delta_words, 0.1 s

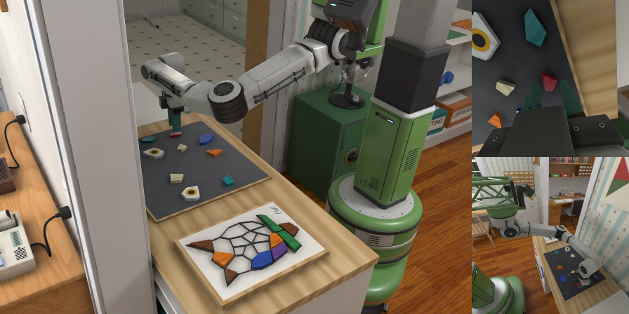R -195 769 1361, 0 100 0, -38 0 92, 38. Base. Camera 818, 1 55 84, 100 -3 0

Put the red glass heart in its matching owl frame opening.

R down 3 away 1 open 1
